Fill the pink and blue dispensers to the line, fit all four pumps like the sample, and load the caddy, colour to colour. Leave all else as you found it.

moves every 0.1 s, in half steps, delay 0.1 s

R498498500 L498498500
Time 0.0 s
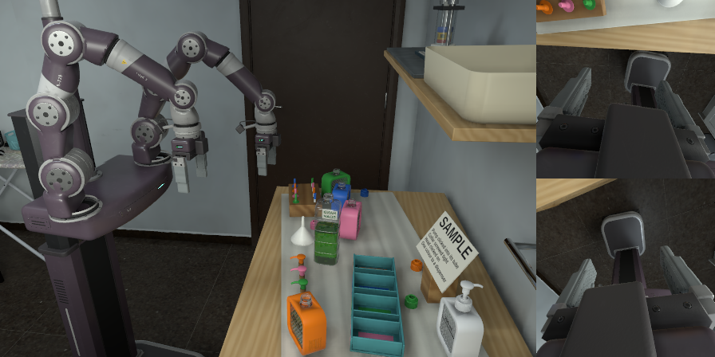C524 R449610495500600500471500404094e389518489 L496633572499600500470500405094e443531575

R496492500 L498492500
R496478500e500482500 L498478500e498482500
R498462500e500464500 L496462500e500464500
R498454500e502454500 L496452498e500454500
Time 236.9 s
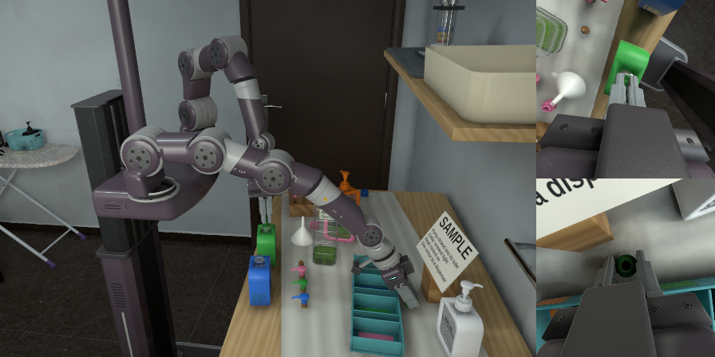C524 R590681460553584489479500402031e502594476 L494653517502598483401500487007e471533549

hold
hold
hold
hold
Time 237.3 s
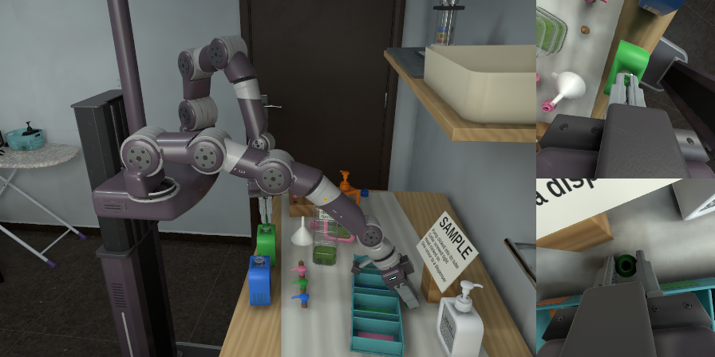C524 R590681460553584489479500402031e502594476 L494653517502598483401500487007e471533549

hold
hold
hold
hold
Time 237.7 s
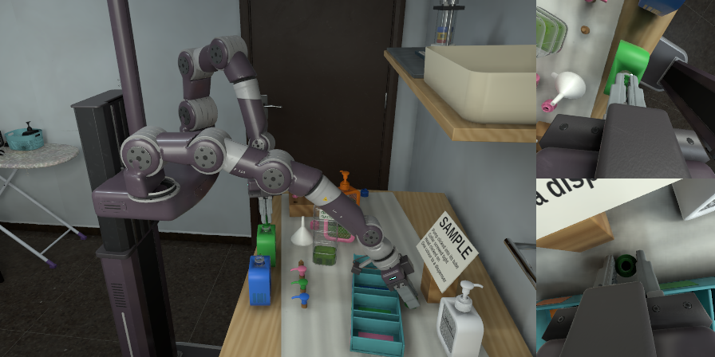C524 R590681460553584489479500402031e502594476 L494653517502598483401500487007e471533549

hold
hold
hold
hold
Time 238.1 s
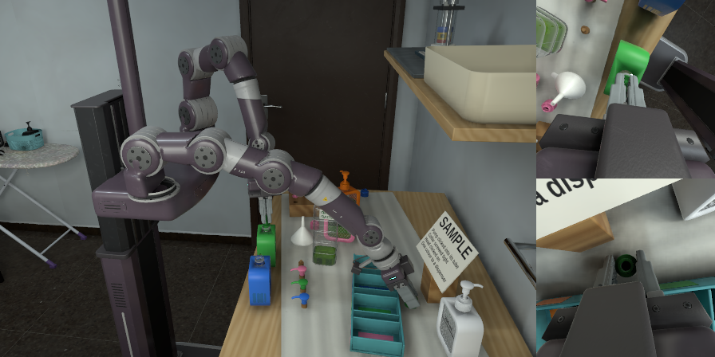C524 R590681460553584489479500402031e502594476 L494653517502598483401500487007e471533549

hold
hold
hold
hold
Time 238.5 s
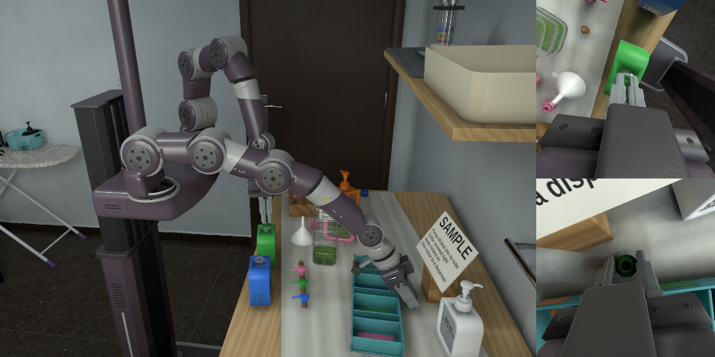C524 R590681460553584489479500402031e502594476 L494653517502598483401500487007e471533549

hold
hold
hold
hold
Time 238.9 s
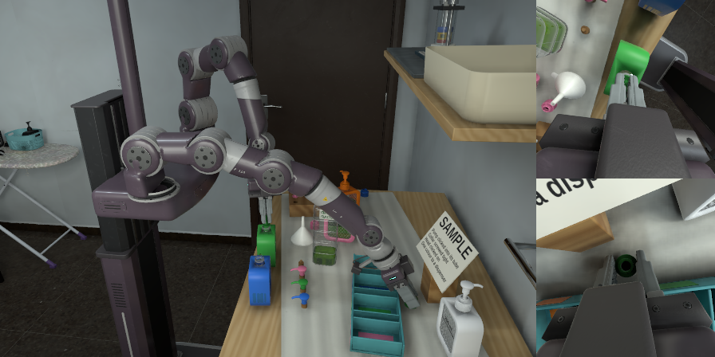C524 R590681460553584489479500402031e502594476 L494653517502598483401500487007e471533549

hold
hold
hold
hold
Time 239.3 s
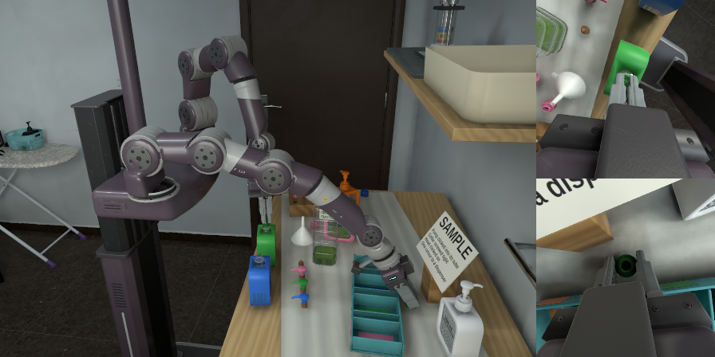C524 R590681460553584489479500402031e502594476 L494653517502598483401500487007e471533549

hold
hold
hold
L498500502500500500523
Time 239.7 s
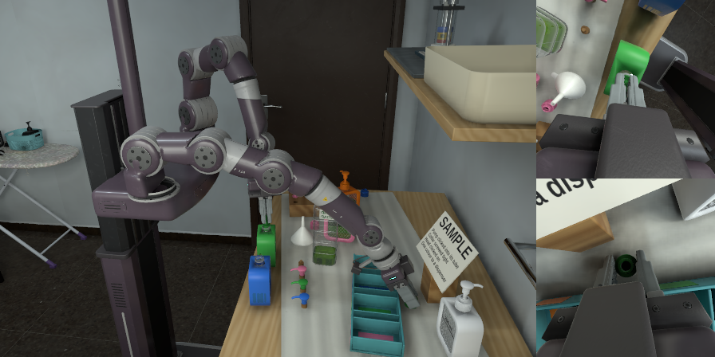C524 R590681460553584489479500402031e502594476 L494653517502598483401500487007e471533549

hold
hold
hold
R498490500 L498492500
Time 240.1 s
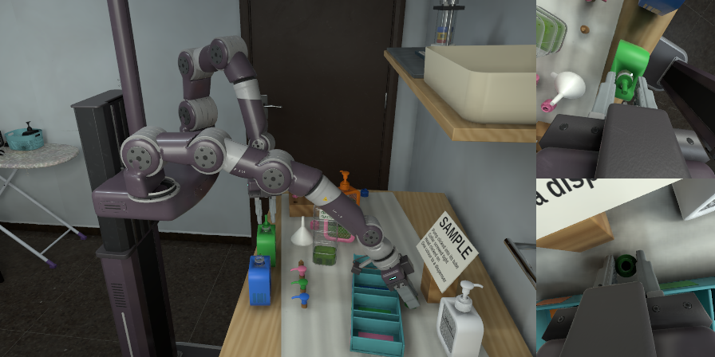C524 R590681460553584489479500402031e502594476 L494653517502598483401500487030e471533549

R498466500 L498468502
R496436502 L498442502502500498500
R488412506502498500500 L502422504504500490500
R484408510504498500500 L504424508506500486500
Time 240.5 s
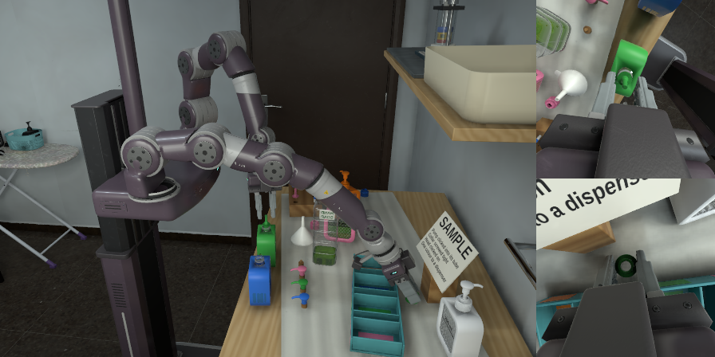C524 R590675460553584489479500402031e502587475 L495647517503599483401501486030e469528551

R488440508 L502450506
R494478504
R494498504 L502500504500500498540
R464492519502498498500 L510512518498504490540
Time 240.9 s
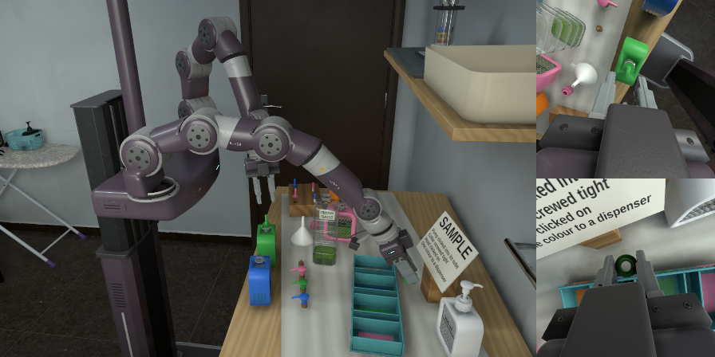C524 R588663461554584491480502402031e501574475 L495636518509599485401507487030e464521554

R427484536504496498500 L513522538496508480530
R403488548 L509540550489510476500
R397500552 L501554550481510476500
R399510550 L499558546472512481500
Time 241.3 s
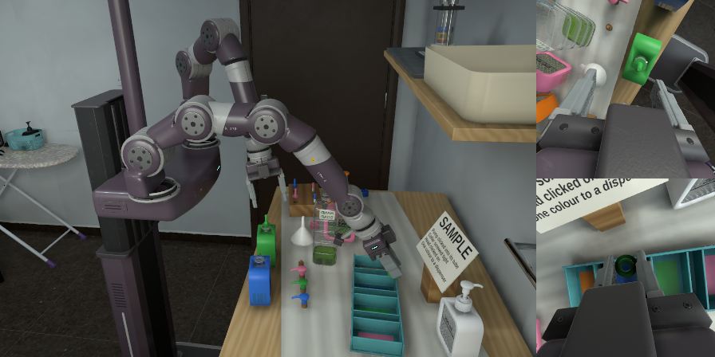C524 R576661467555583493482504402031e498562478 L498641524519596481402518491080e466522555

R403512548498502502500 L499552538468512487500
R405516546498502502500 L495544528464510493500
R411520542496502502500 L494534522460510499500
R427534534496502502500 L492526516456510505500
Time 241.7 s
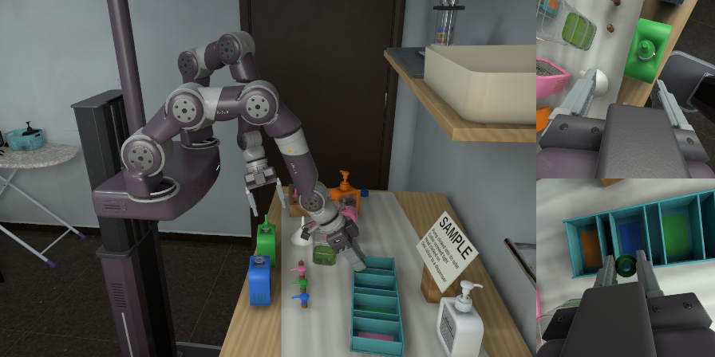C524 R556664478555583492481503402031e493553484 L498653531525588459403525494080e478533558

R447548525496502502500 L494522514454510509500
R472556513498502500500e522542514 L494518512454512513500
R486554504 L496516510452514513500
R496534500 L494514510452514515500
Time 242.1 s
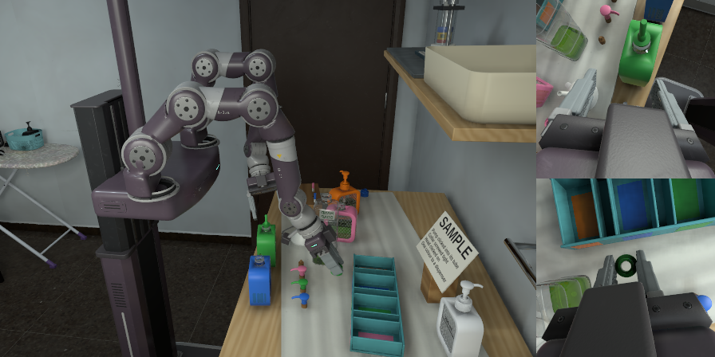C524 R545673483554584489480500402031e494558489 L496657534515571431401516494080e495547574

L492514512454514515500
L492512514456514513500
L492510514460512511500
L494506510476508507500
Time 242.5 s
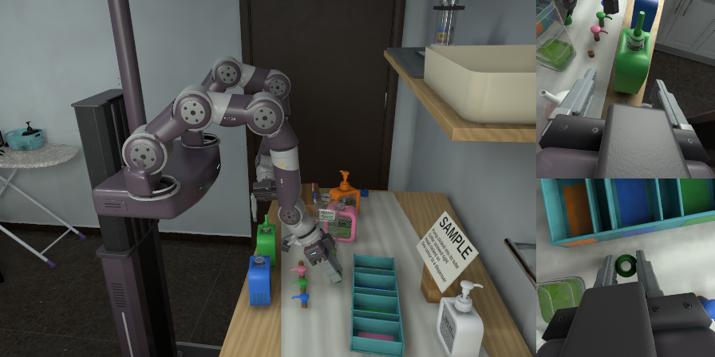C524 R545678483554584489480501402031e496562489 L496660536501544410400504501080e505566591

hold
hold
R496498498
L498498498500500500500
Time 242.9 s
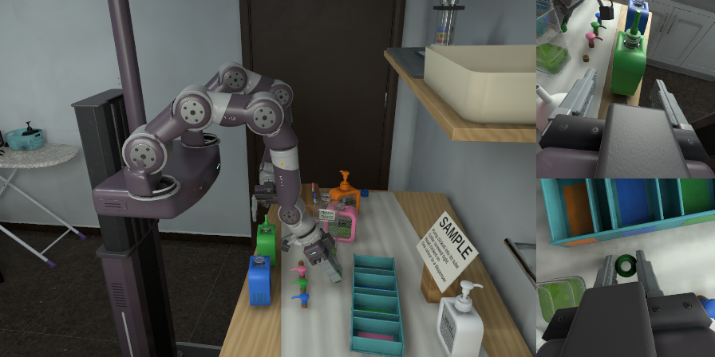C524 R545678484554584489480501402031e496562489 L495661538496534406400500504080e506573595

hold
hold
R498508500
R498514500
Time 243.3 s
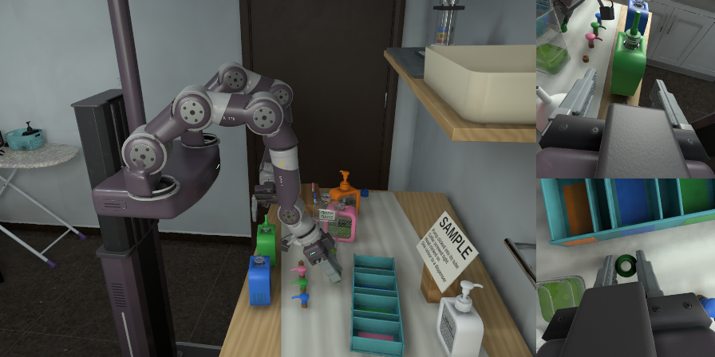C524 R545678484554584489480501402031e496562489 L495661538496534406400500504080e506573595

R498514500
R500510498
R498508498
R498504500500500500513
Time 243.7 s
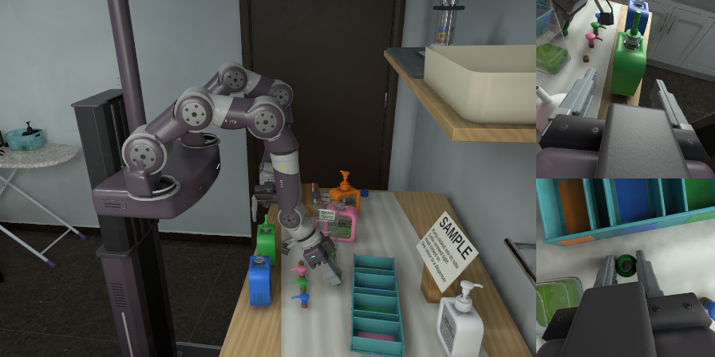C524 R545681484554584489480501402031e496565489 L495661538496534406400500504080e506573595

R498502500
hold
hold
hold
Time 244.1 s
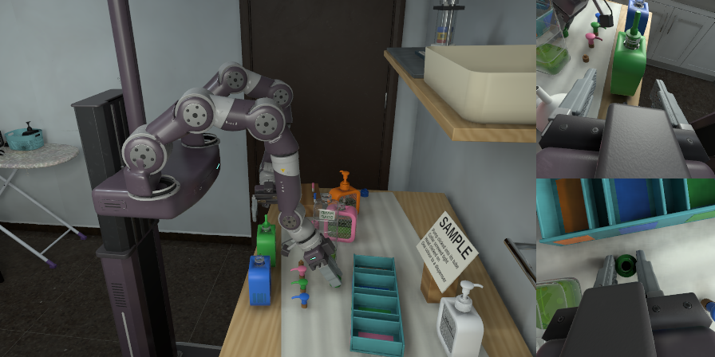C524 R545682484554584489480500402031e497566489 L495661538496534406400500504080e506573595

hold
hold
hold
hold
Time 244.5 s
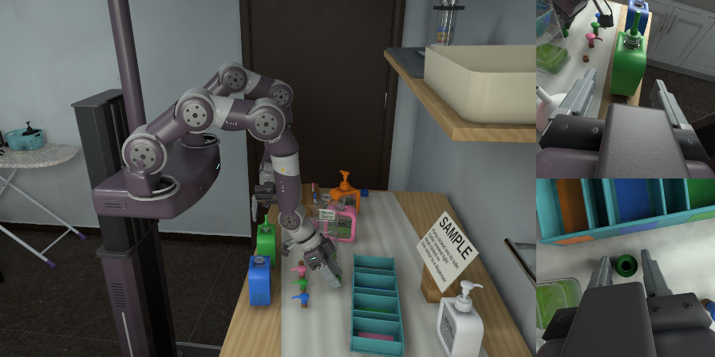C524 R545682484554584489480501402044e497566489 L495661538496534406400500504080e506573595

hold
hold
hold
hold
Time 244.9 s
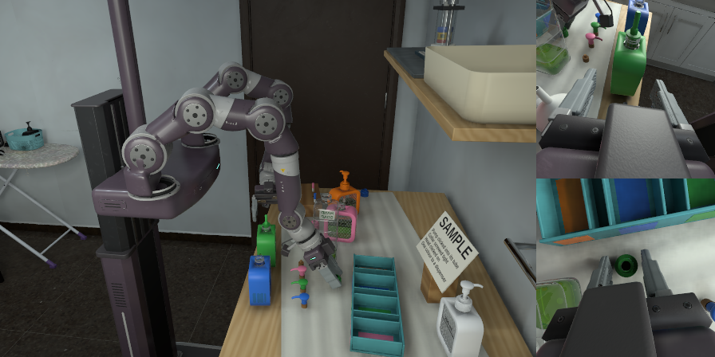C524 R545682484554584489480501402044e497566489 L495661538496534406400500504080e506573595

hold
hold
hold
hold
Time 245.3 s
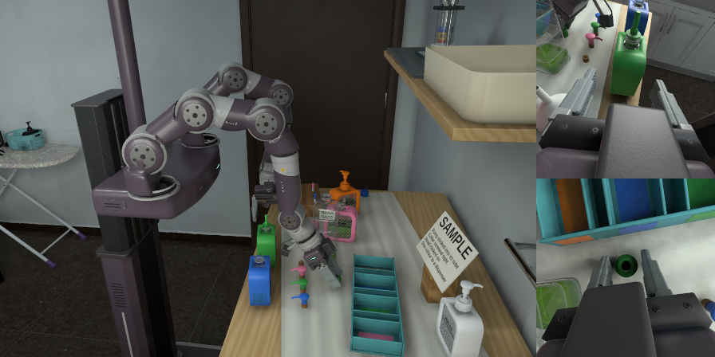C524 R545682484554584489480501402044e497566489 L495661538496534406400500504080e506573595

hold
hold
hold
hold
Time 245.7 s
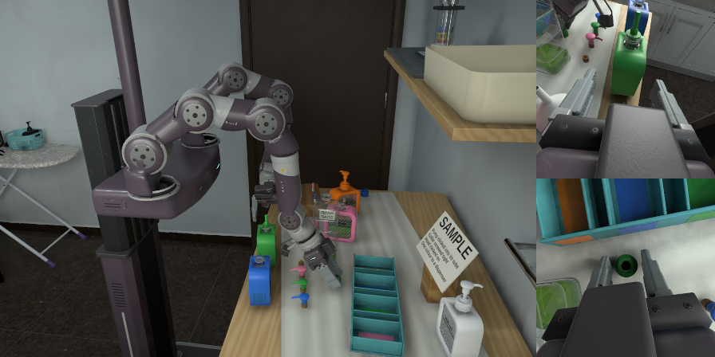C524 R545682484554584489480501402044e497566489 L495661538496534406400500504080e506573595

hold
hold
hold
hold
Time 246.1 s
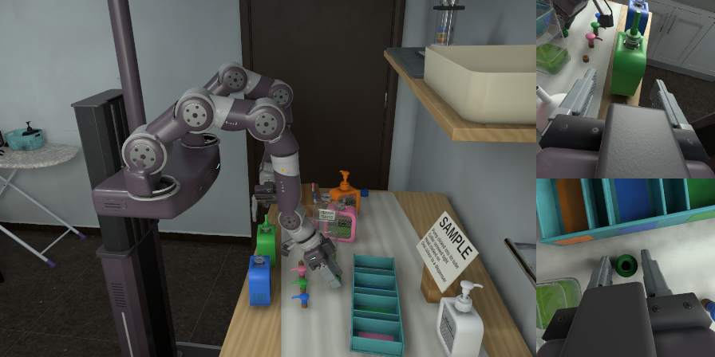C524 R545682484554584489480501402044e497566489 L495661538496534406400500504080e506573595

hold
hold
hold
hold
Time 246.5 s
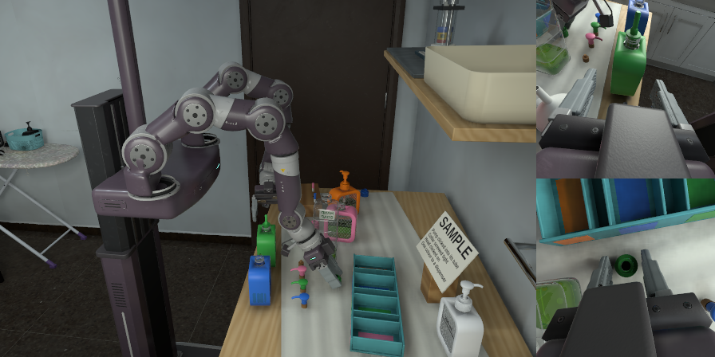C524 R545682484554584489480501402044e497566489 L495661538496534406400500504080e506573595

hold
hold
hold
hold
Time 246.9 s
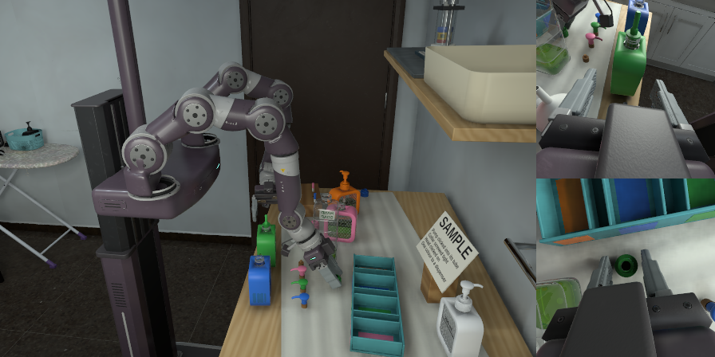C524 R545682484554584489480501402044e497566489 L495661538496534406400500504080e506573595

hold
hold
hold
hold
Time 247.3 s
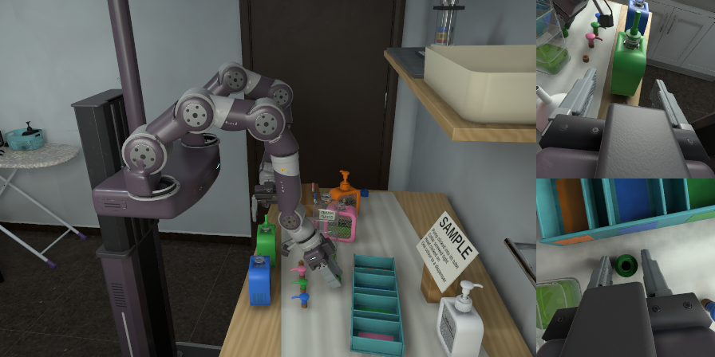C524 R545682484554584489480501402044e497566489 L495661538496534406400500504080e506573595

hold
hold
hold
hold
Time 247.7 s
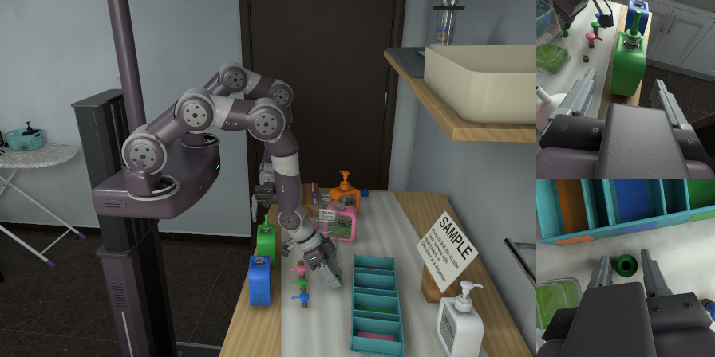C524 R545682484554584489480501402044e497566489 L495661538496534406400500504080e506573595

hold
hold
hold
hold
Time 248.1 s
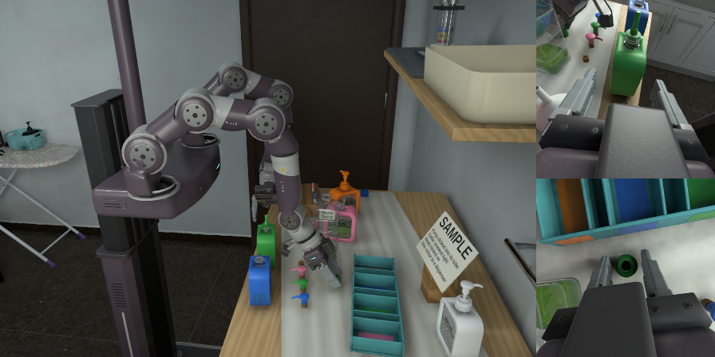C524 R545682484554584489480501402044e497566489 L495661538496534406400500504080e506573595

hold
hold
R498474500
R498452500500500502500
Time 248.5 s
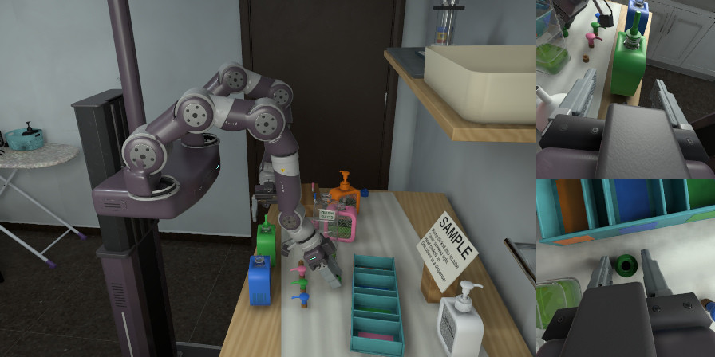C524 R545682484554584489480501402044e497566489 L495661538496534406400500504080e506573595

R496456502504496510500
R496474504508490520500
R496488502509488528500
R498492502509488530500
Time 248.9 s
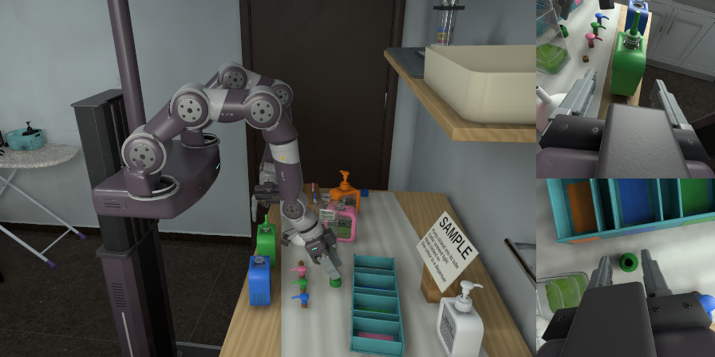C524 R544674484548588493483502402044e495557488 L495661538496534406400500504080e506573595

R498496500505490532500
R496496498501492534500
R496494500497492534500
R496494498497490532500
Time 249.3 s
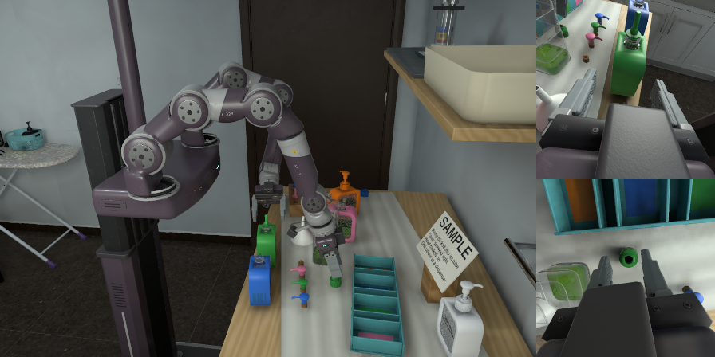C524 R544673484527596500489503401044e496556485 L495661538496534406400500504080e506573595

R496494498499490532500
R496492500501492532500
R496494500502494520500
R496498500500498508500
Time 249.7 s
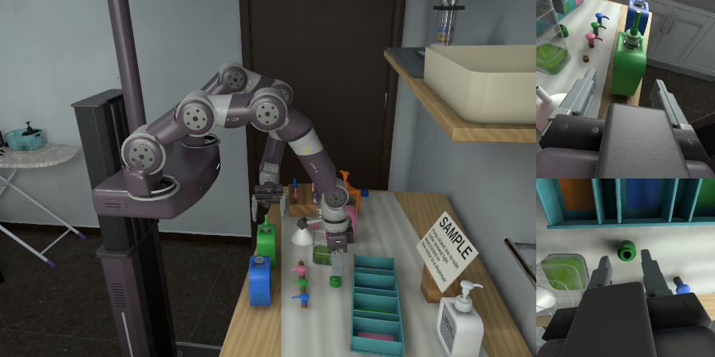C524 R544672484504600500496500400044e499559485 L495661538496534406400500504080e506573595

hold
hold
hold
hold
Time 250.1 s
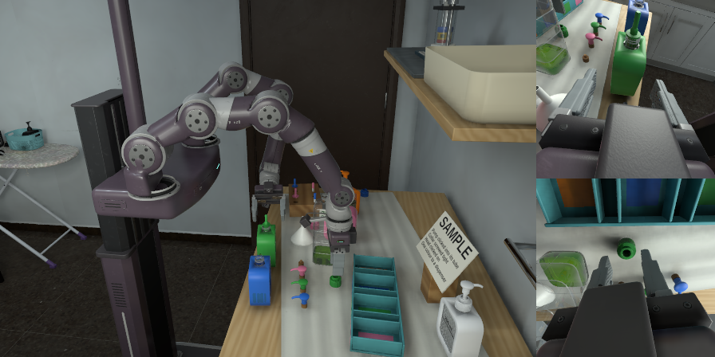C524 R543672484500600500497500400044e499560485 L495661538496534406400500504080e506573595

hold
hold
hold
hold
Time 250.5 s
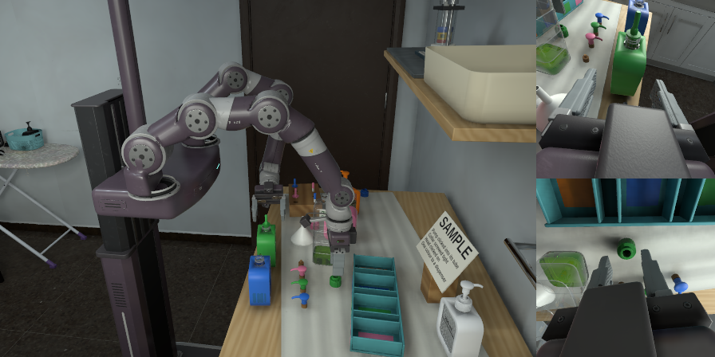C524 R543672484500600500497500400044e499560485 L495661538496534406400500504080e506573595

R498502498 L496498496500498500500
R498520498 L490496482500488500500
R496540496 L485496464500478500500
R496548496 L489506446500482500500
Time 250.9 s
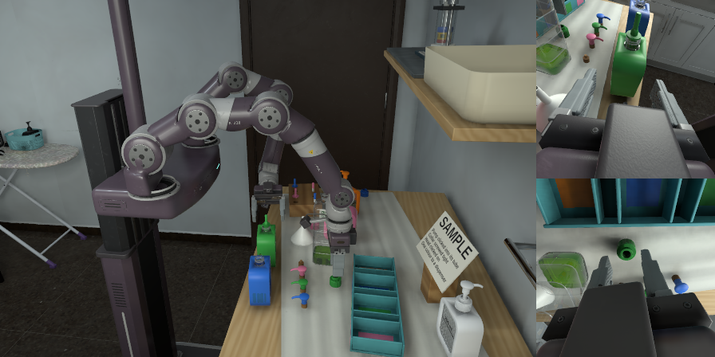C524 R544674484500600500497500400044e500562485 L495661536499534406400500500080e506573594

R498542498 L497516436
R500532500 L503520436
R498522500 L503518444
R496514500 L501514458
